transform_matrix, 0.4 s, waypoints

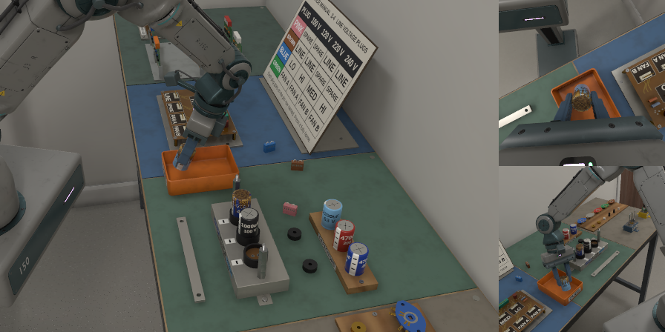R 388 243 917, -37 0 -93, 1 100 0, 34. Base. Camera 620 -697 1592, -8 80 -59, 99 14 4
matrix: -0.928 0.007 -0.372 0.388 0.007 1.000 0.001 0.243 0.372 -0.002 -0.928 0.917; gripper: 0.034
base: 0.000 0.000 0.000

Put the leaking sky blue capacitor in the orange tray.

matrix: -0.929 0.008 -0.371 0.388 0.008 1.000 0.001 0.242 0.371 -0.002 -0.929 0.894; gripper: 0.020
